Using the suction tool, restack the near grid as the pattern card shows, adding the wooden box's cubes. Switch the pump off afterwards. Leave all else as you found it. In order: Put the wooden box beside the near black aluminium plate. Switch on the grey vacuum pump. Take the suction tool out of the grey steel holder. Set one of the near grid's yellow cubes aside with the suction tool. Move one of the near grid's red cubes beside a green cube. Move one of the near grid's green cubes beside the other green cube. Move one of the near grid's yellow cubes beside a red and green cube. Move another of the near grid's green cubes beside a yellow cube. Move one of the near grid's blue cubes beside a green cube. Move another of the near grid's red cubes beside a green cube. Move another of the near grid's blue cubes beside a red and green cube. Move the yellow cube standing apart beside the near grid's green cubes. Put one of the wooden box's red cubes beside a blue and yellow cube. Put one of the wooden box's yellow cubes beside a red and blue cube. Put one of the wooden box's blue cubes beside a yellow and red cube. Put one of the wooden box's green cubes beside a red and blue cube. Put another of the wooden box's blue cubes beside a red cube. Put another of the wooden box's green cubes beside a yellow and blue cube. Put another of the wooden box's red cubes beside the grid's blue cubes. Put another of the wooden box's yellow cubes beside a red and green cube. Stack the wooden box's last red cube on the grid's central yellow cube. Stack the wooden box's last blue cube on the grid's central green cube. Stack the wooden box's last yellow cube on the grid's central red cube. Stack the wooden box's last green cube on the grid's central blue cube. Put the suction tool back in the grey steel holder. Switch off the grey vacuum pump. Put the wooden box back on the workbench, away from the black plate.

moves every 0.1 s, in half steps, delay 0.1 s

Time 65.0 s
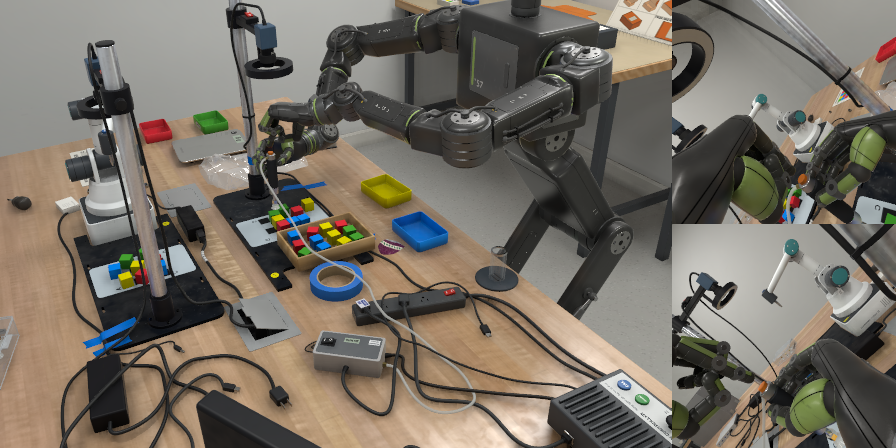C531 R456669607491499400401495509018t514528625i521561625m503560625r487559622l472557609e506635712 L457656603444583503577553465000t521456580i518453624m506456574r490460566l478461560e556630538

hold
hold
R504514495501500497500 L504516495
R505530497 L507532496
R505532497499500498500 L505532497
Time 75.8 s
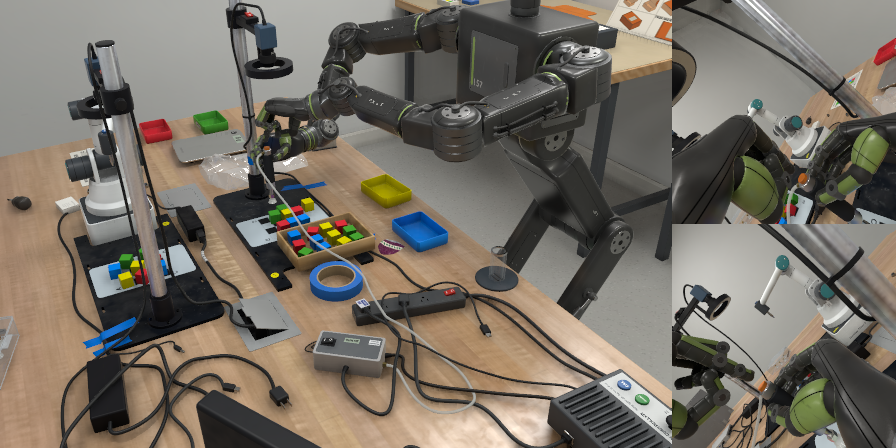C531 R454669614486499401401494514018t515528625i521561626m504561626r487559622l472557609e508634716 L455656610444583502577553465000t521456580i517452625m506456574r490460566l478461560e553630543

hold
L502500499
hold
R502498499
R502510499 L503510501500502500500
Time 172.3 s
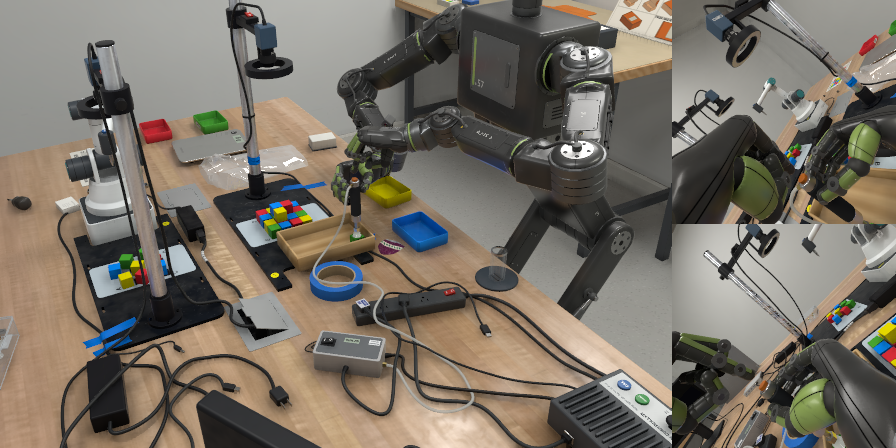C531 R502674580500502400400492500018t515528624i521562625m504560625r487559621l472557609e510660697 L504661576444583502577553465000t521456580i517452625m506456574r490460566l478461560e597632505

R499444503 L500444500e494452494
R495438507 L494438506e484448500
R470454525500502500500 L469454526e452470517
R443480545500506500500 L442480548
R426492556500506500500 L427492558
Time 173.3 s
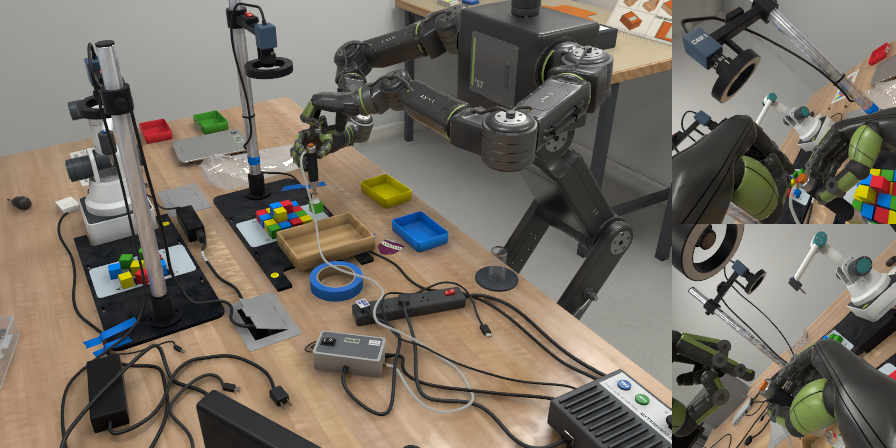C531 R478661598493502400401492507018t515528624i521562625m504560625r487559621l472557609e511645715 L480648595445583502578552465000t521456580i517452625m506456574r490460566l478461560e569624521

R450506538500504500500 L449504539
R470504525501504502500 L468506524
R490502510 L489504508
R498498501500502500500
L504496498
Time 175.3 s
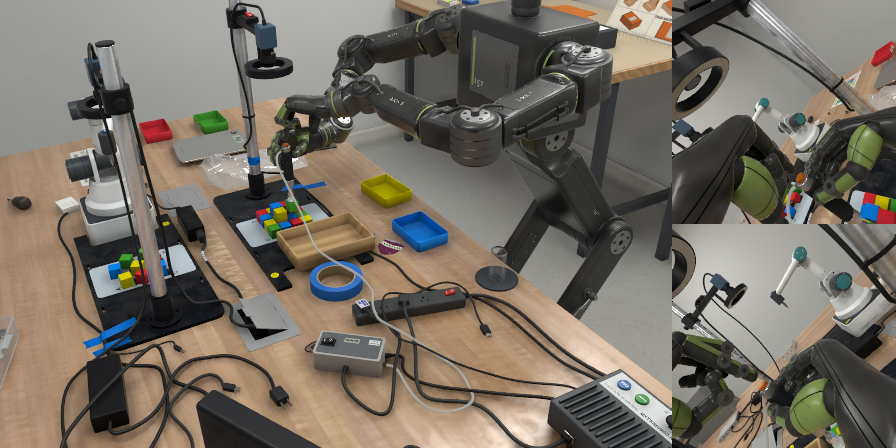C531 R465667608489502401401492511018t515528624i521562625m504560625r487559621l472557609e513645719 L467655604444583502577553465000t521456580i517452625m506456574r490460566l478461560e559630533

R498514501t499514497 L498524501
R502506499 L502514499500500500500e499504503
L504510498
L504508498
L504508498
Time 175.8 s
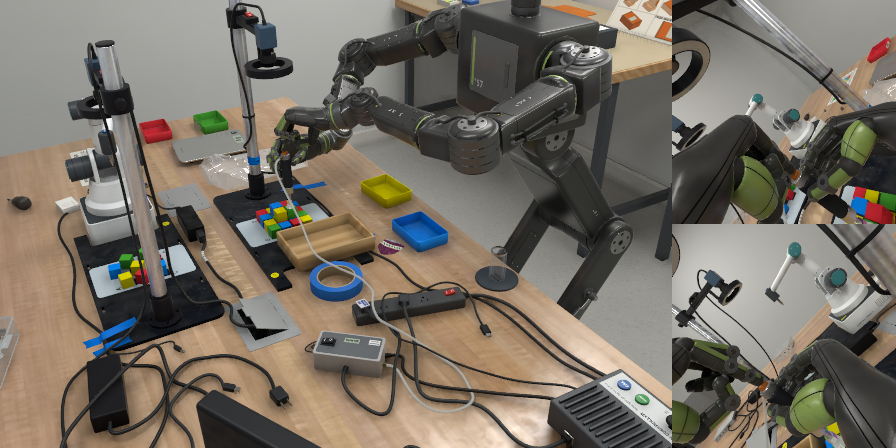C531 R464670608489502401401492511018t515528625i521562625m504560625r487559621l472557609e514646719 L466660605444583502577553464000t521456580i517452625m506456574r490460566l478461560e559632534

L504502498
R502490499 L502492499
R502484499 L502486499i500501500
R503476501 L502480499
R504474500 L504476500
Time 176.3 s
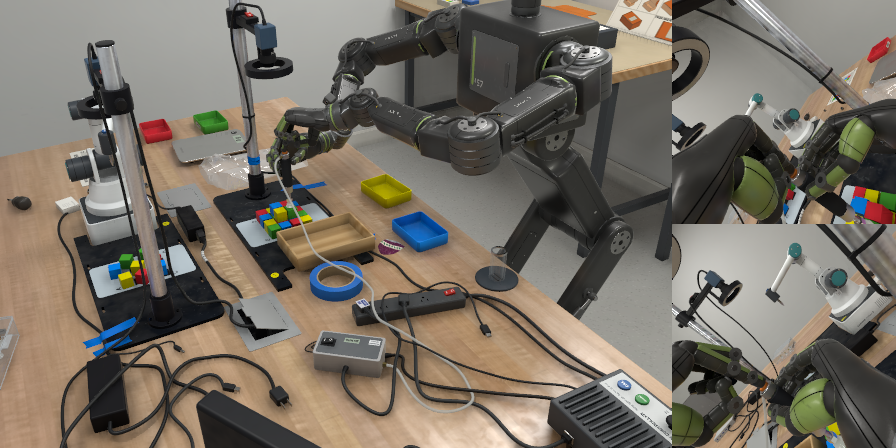C531 R464668608489502401401492511018t515528625i521561625m504560625r487559621l472557609e513645720 L466659605444583502577553465000t521456580i517452625m506456574r490460566l478461560e559631534

R504470498 L504464500
R502468499 L504454498
R502474499 L501456497
R502484499 L502462499e497472499
R504490498 L502478499e496482502
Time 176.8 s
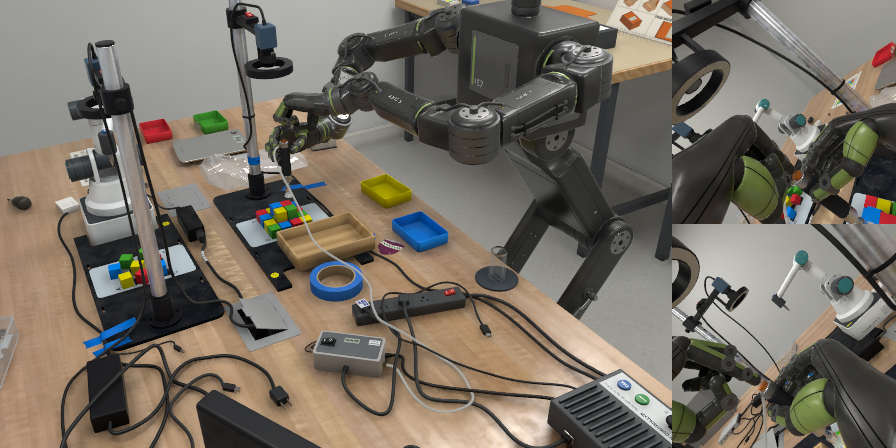C531 R464661608489502401401492511018t515528625i521561625m504560625r487559621l472557609e513643721 L466650604444583502577553465000t521456580i517452624m506456574r490460566l478461560e558625533

Le498492501
hold
hold
hold
hold
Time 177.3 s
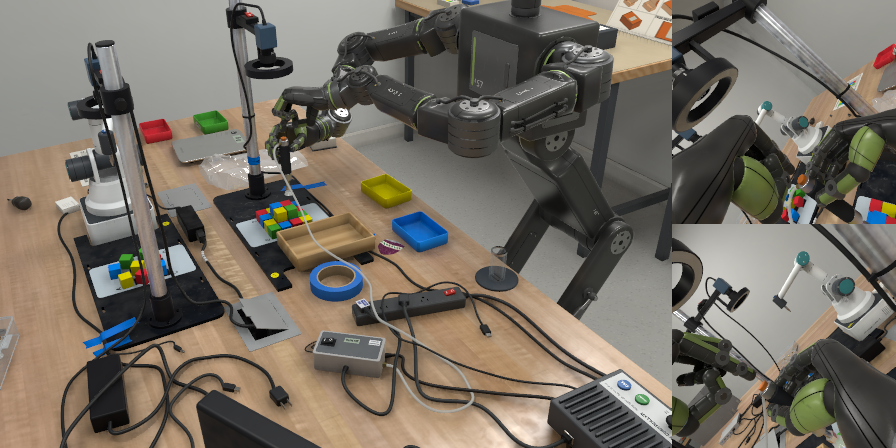C531 R464661608489502401401492511018t515528625i521561625m504560625r487559621l472557609e513643721 L466648605444583502577553464000t521456580i517452624m506456574r490460566l478461560e558624533

hold
R504498498 L505498497
hold
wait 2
L505490488
L509484475
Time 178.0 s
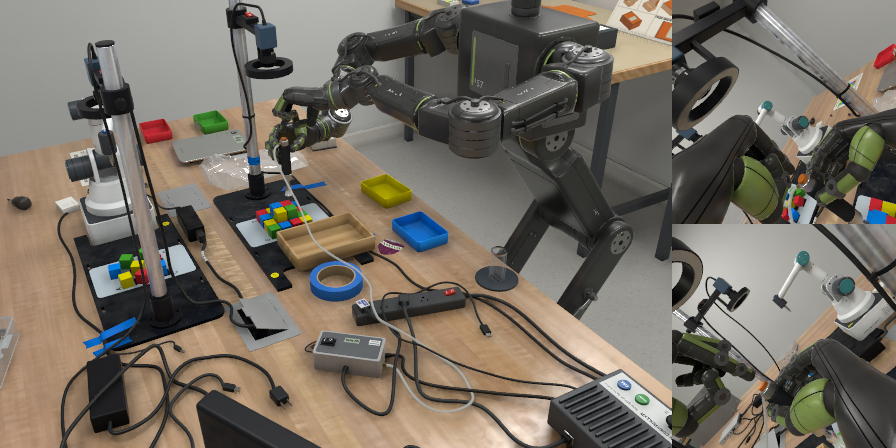C531 R464661608489502401401492511018t515528625i521561625m504560625r487559621l472557609e513643721 L466648603444583502577553465000t521456580i517452624m506456574r490460566l478461560e559623532

R512496493500496500500 L513476457
R524496485500492500500 L517468439
R539496476500488500500e495500491 L520462423
R554498466500484500500e493502488 L521462413500498500500
R568498458498478501500e493508483 L522474411500496500500
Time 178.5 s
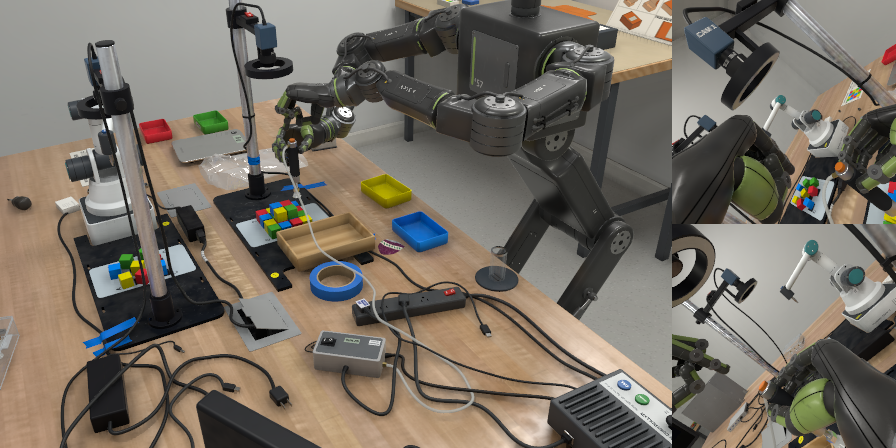C531 R472661603498502400400493502018t515528625i521561625m504560625r487559621l472557609e512643719 L470639586443582502577554465000t521456580i517452624m506456574r490460566l478461560e569617521

R578498451500474500500 L523490412500492500500
R585498447500474500500 L521506413499488498500
R587498446500472500500 L518522413502484499500e545510469
R587500446500472500500 L518536413500480500500
R584498445501472502500 L519544414500478500500
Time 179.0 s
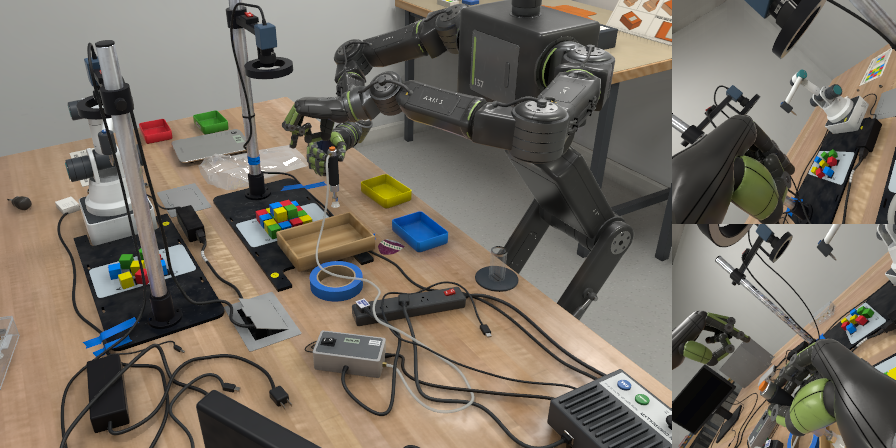C531 R496661588523502403403492477018t515528625i521561625m504560625r487559621l472557609e510647712 L475643561444583494581553475000t521456580i517452624m506456574r490460566l478461560e583619511

R586500444500472500500 L519546414500478500500
R587500446498472501500 L519546414500478500500
R587500446500472500500e486514446 L519546414500478500500
R585498447500474500500t500515496r501500500e484508441 L518546415500478500500
R585498447500474500500 L518546415500478500500
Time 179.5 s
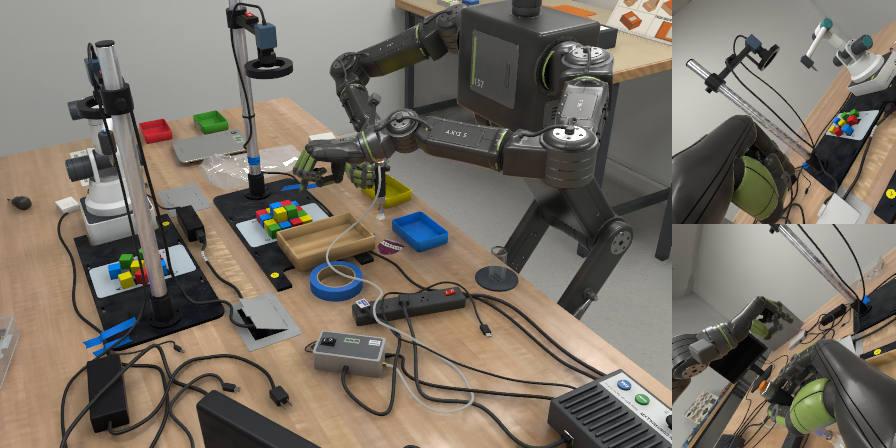C531 R520662573548502412413492452018t515528625i521561625m504560625r488559621l472557609e506651698 L480656536446583483584553493000t521456580i517452624m506456574r490460566l478461560e594628506

R586500444500472500500 L519548414500478500500e532522492
R584500445500472500500 L519546417498478501500e527520495
R585500447500474500500 L519546417497478499500e523520496
R585498447500474500500 L519546417499478498500e520522498
R585498447500472500500 L517544418500478500500e516522500
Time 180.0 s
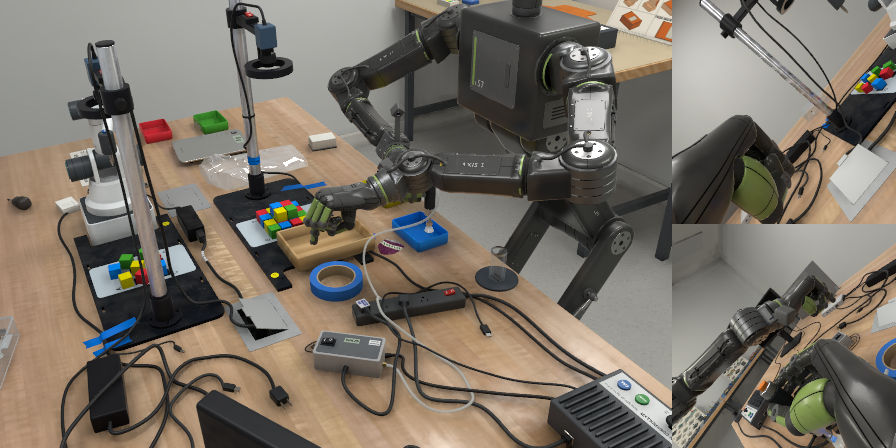C531 R544663557569502428428493431018t515528625i521561625m504560625r488559622l472557609e506656679 L485670512452583472584553511000t521456580i517452624m506456574r490460566l478461560e602634504

R583500448500474500500 L517544418500478500500e514522501
R581498449500476500500 L516546416500478500500e506522503
R570498457500478500500 L515550423498480501500e503524505
R559498466500482500500 L514552433498482501500
R539498476498488501500 L509554459500488500500
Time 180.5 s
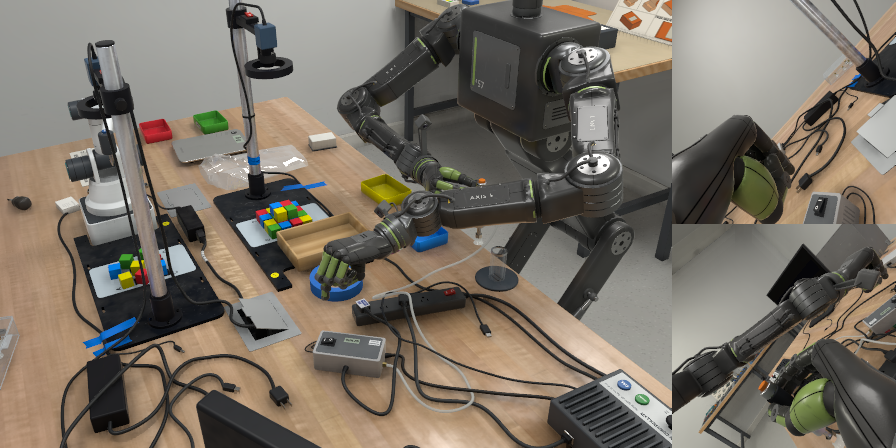C531 R564663545583501444444493417018t515528625i521561625m504560625r488559622l472557609e511662663 L489683490457583464581553526000t521456580i517452624m506456574r490460566l478461560e604639505

R525498487498492501500 L505556479500492500500
R511498496 L502546495
L503530501
L502514504
R502498504
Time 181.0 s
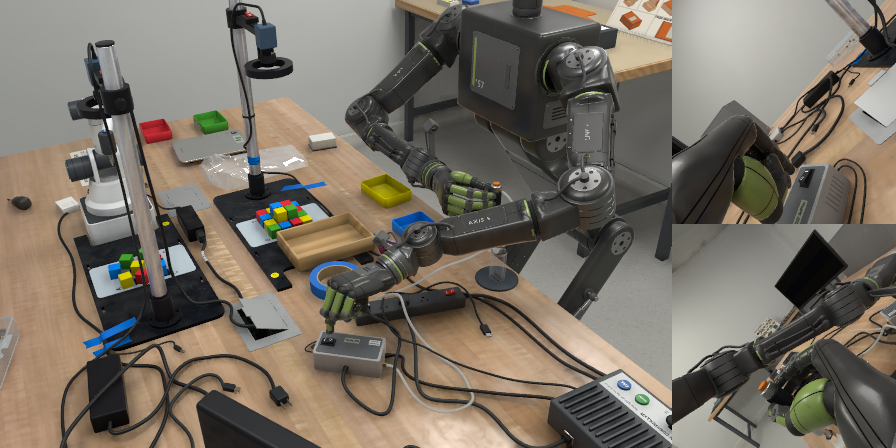C531 R569663542586501448449492415018t515528625i521561625m504560625r488559622l472557609e515667658 L490696485459583462580553530000t521456580i517452624m506456574r490460566l478461560e603647508

hold
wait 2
Rt501515496r499500500
L500496504
R501498506 L498496505
hold
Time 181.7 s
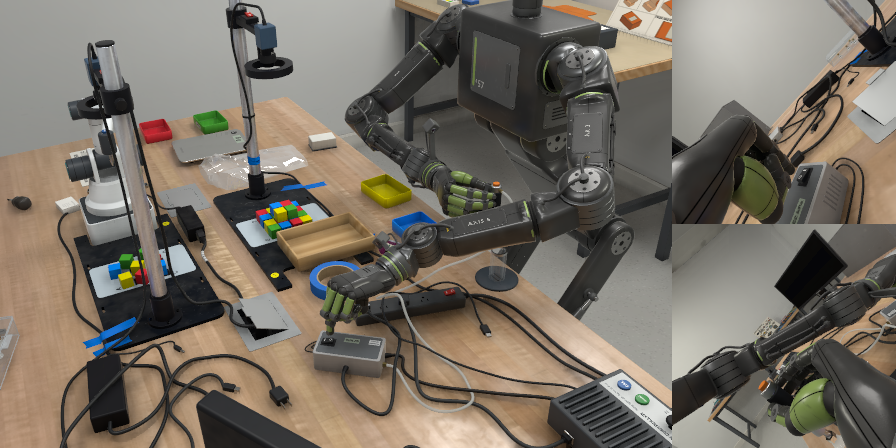C531 R569663542586501448448492415018t515528625i521561625m504560625r487560622l472557609e515667659 L490696486459583462580553530000t521456580i517452624m506456574r490460566l478461560e602647508

hold
R502496504
hold
hold
R506500503
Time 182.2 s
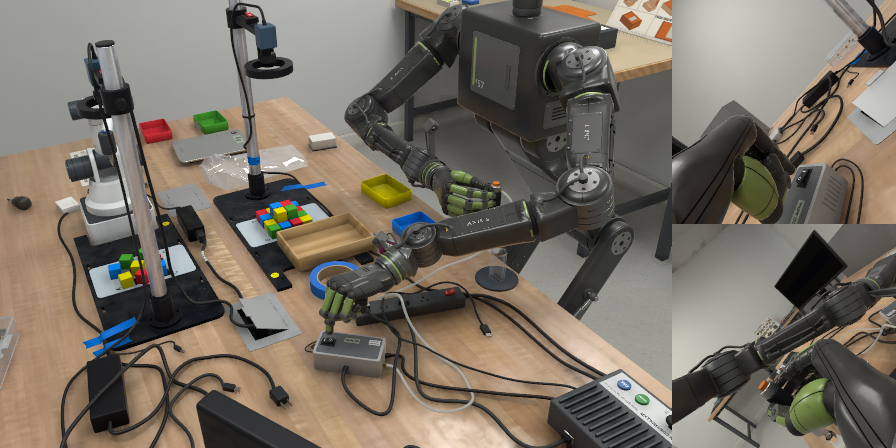C531 R569663542586501448448492415018t515528625i521562625m504560625r487560622l472557609e515666659 L489696486459583462580553530000t521456580i517452624m506456574r490460566l478461560e602647508

R510500506501498502500
R510500506
R509498504
R510500506
R510500506
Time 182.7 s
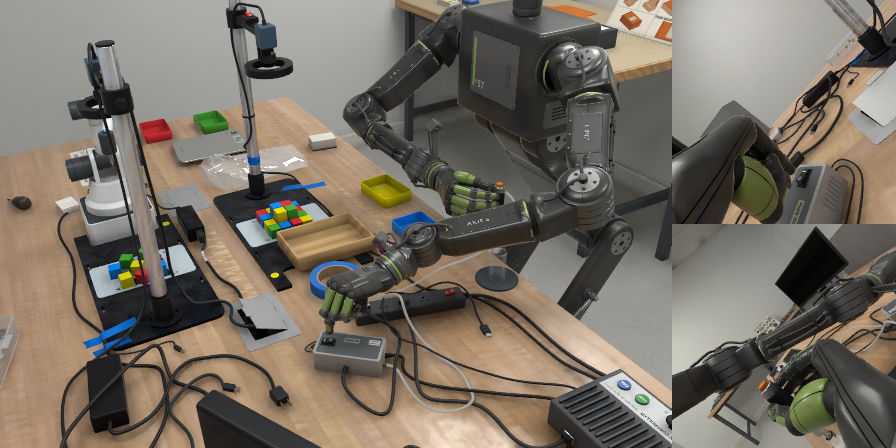C531 R571664543586502449449492414018t515528625i521562625m504560625r487560622l472557609e514664658 L489696486459583462580553530000t521456580i517452624m506456574r490460566l478461560e602647508

R510500506
R510500506
R509500504
R509500504
R506504503501500502500
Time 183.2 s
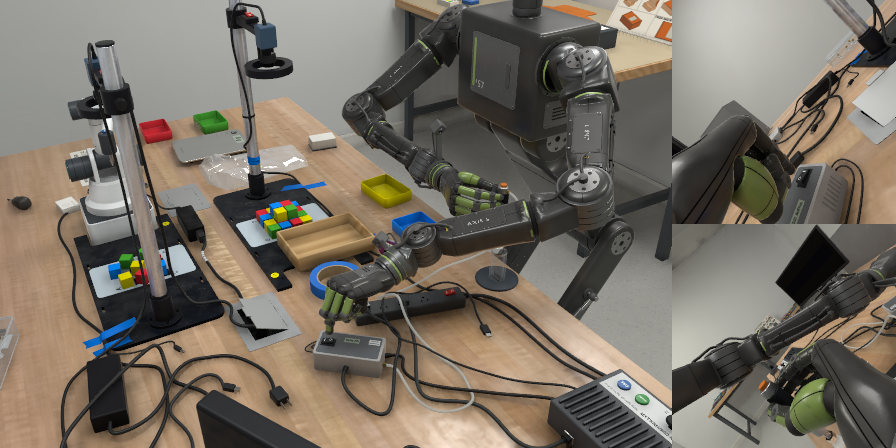C531 R573665544586502449449492414018t515528625i521562625m504560625r487560622l472557609e514664657 L489696486459583462580553530000t521456580i517452624m506456574r490460566l478461560e602647508

R502508504
R501508502500500500500
R502508504
R502508504
R499508503
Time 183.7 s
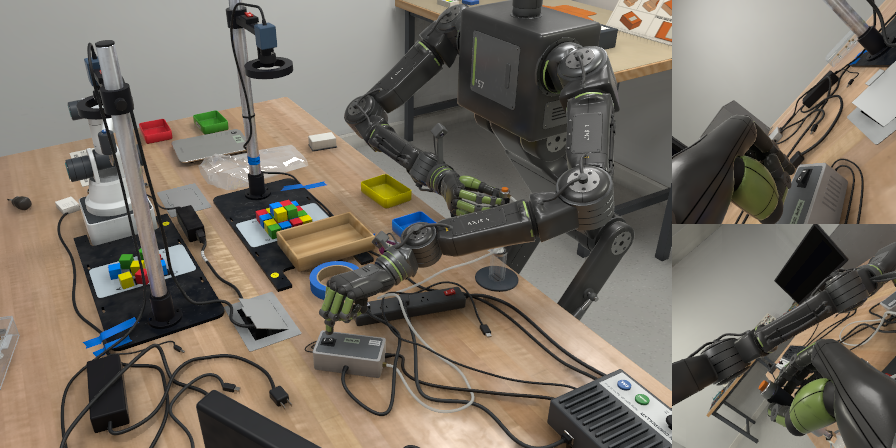C531 R573668544586503449449493414018t515528625i521562625m504560625r487560622l472557609e516667658 L489696486459583462580553530000t521456580i517452624m506456574r490460566l478461560e602647508

R501508502
R502508504
R502508504
R501508502
R501508502
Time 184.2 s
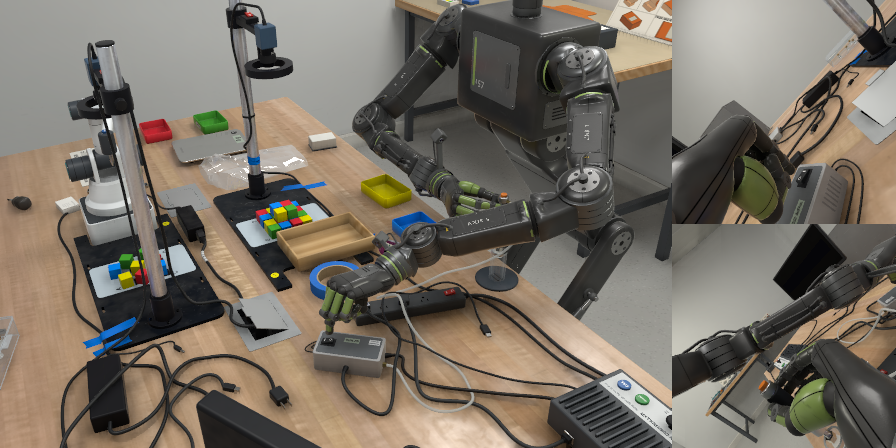C531 R573671544586503449449493414018t515528625i521562625m504560625r487560622l472557609e520672660 L489696486459583462580553530000t521456580i517452624m506456574r490460566l478461560e602647508

R502508504
R502508504
R502508504
R502508504
R501508502
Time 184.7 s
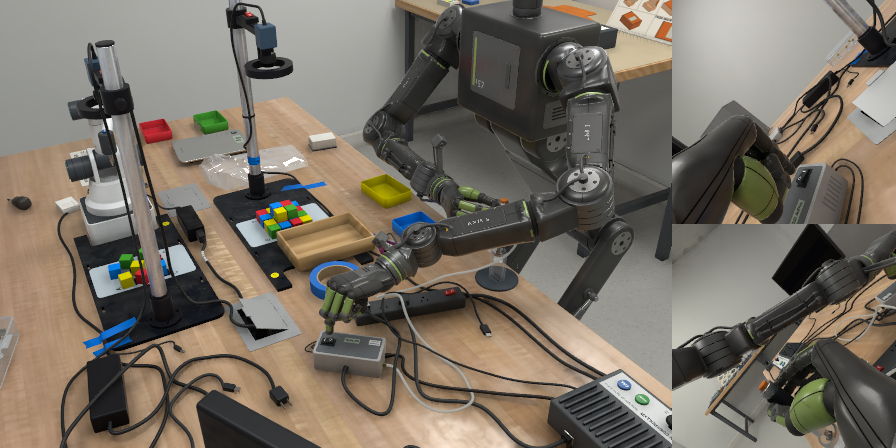C531 R573674544586503449449493414018t515528625i521562625m504560625r487560622l472557609e528680662 L489696486459583462580553530000t521456580i517452624m506456574r490460566l478461560e602647508

R501508502
R501508502
R499508503
R502508504
R502508504
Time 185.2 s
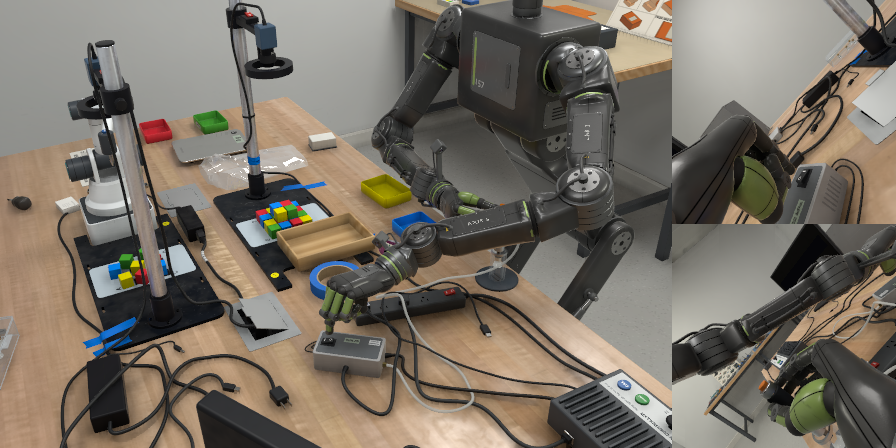C531 R573677544586503449449493414018t515528625i521562625m504560625r487560622l472557609e532683663 L489696486459583462580553530000t521456580i517452624m506456574r490460566l478461560e602647508

R501508502t499515496r500499500
R501508502
R501508502
R501508502
R502508504
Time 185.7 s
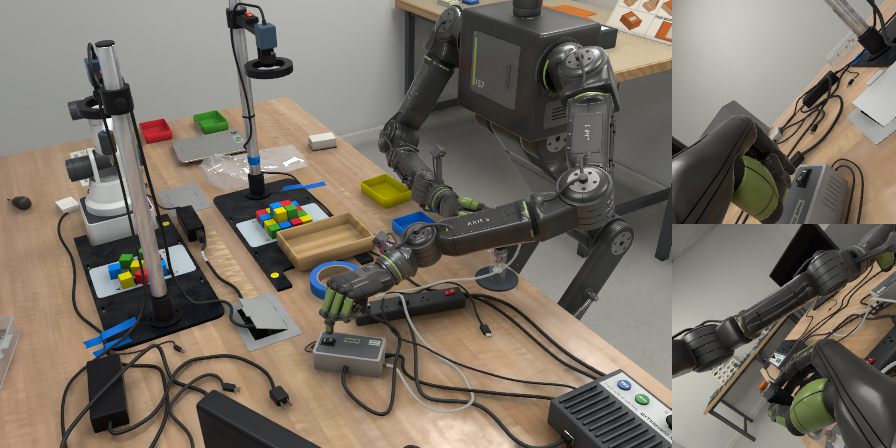C531 R573680544586503449449493414018t515528625i521561625m504560625r487559622l472557609e536686664 L489696486459583462580553530000t521456580i517452624m506456574r490460566l478461560e602647508

R500508504
R499508503
R501506502
R501502502
hold
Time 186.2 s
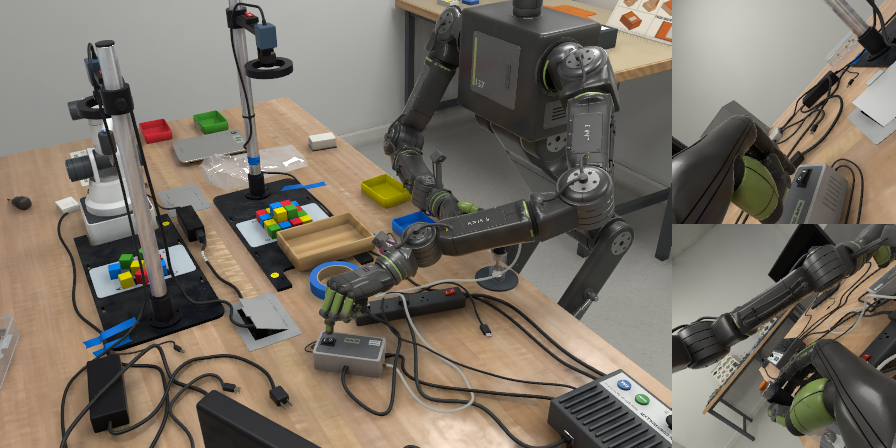C531 R573683544586503449449493414018t515528625i521561625m504560625r487559622l472557609e540688664 L489696486459583462580553530000t521456580i517452624m506456574r490460566l478461560e602647508

hold
Rt500512497i500496499m500494498
Rt500505499i500498500m500498499
Rt500499500i500501500m500501500r500501500l500501500
Rt500497500i500503500m500503500r500503500l500503500
Rt500495500i500505500m500505500r500504500l500506500
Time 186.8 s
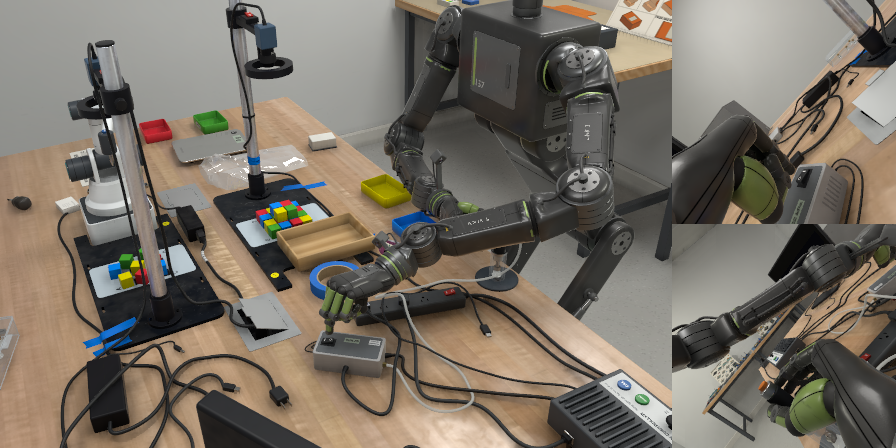C531 R573683544586503449449493414020t515527625i521563626m504562626r487560622l472557609e540688664 L489696486459583462580553530000t521456580i517452624m506456574r490460566l478461560e602647508

Rt500490499i500511499m500512499r500509500l500514500
Rt500494500i500508500m500510500r500509500
Rt500498500r500509500l501510500
Rt500501500l501506500
Rl500504500
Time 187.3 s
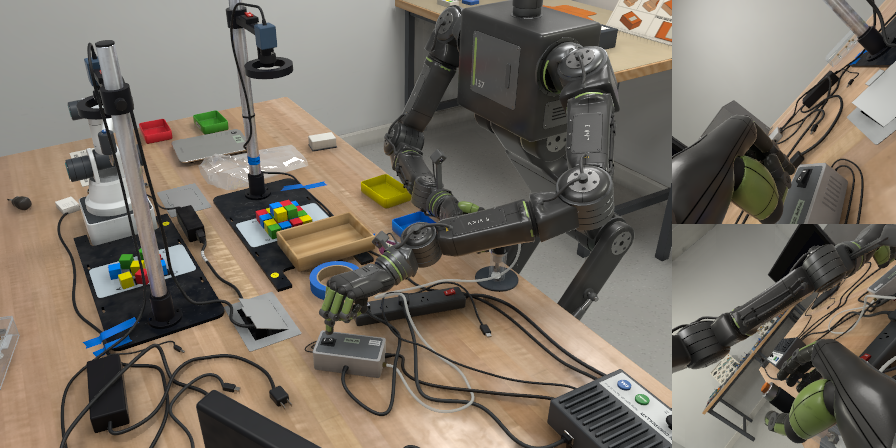C531 R573683544586503449449493414039t515519625i521573626m504573626r487572622l472573610e540688664 L489696486459583462580553530000t521456580i517452624m506456574r490460566l478461560e602647508

hold
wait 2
R493498508
R483498514
R469494522499500498500
R458488527501500497500
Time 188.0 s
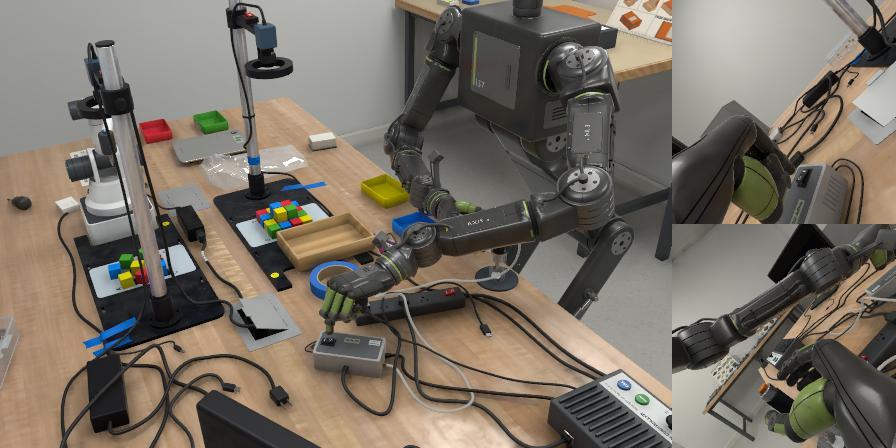C531 R572683545586503449449493414038t515520625i521573626m504574626r487574622l472576609e539688666 L489696486459583462580553530000t521456580i517452624m506456574r490460566l478461560e602647508

R457478530503500494500
R461468528507502492500
R470472521505502493500
R483482514503500496500
R493490508
